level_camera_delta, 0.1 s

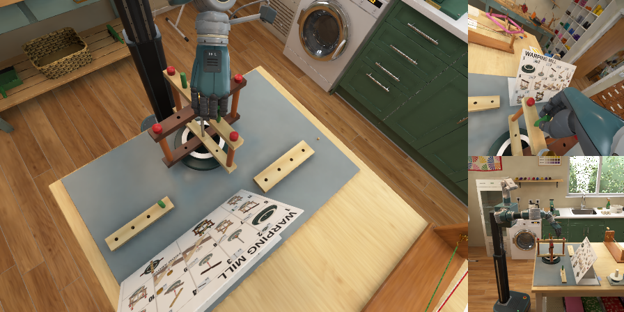R 5 433 317, 5 100 -5, -2 -5 -100, 5, tips 13 37 125, 21 56 126, 3 58 127, -13 69 122, -28 71 109. Base. Camera 726, 8 91 41, 100 -9 0

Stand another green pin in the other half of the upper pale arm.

R500506500500500500495t499509497i500499500m501492497r500501500l500500500 B500500500
